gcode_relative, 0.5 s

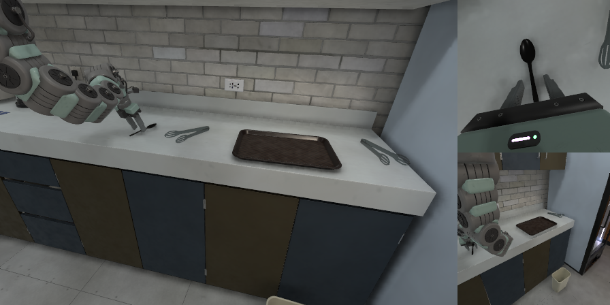R 602 23 27, 40 -10 -91, -23 -97 0, 50. Base. Camera -315 -620 438, 87 17 -46, 21 -98 4

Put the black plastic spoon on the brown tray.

G91 G1 X2.8 Y0.4 Z-8.0
